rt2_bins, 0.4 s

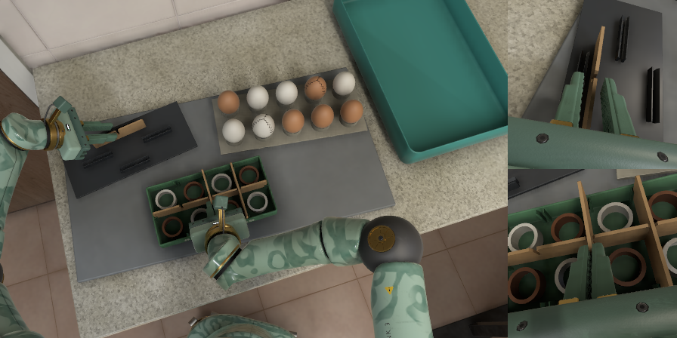R 399 137 77, 62 36 -70, 51 -86 0, 2. L 522 425 61, 47 -59 -66, -78 -63 0, 20. Base. Camera 179 -11 1044, 32 8 -94, 23 -97 0

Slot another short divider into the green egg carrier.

0 129 128 125 125 135 126 254 128 128 128 128 128 128 208 128 128 128
